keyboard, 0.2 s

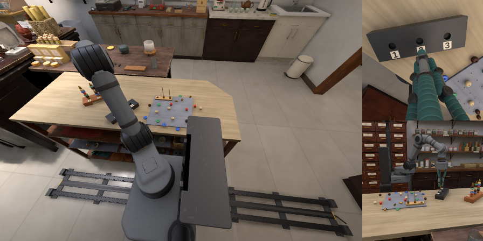R -390 571 542, 0 100 1, 10 -1 100, 15. Camera 661, 0 81 59, 100 0 0

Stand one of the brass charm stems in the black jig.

> a35 f1 s24 x7
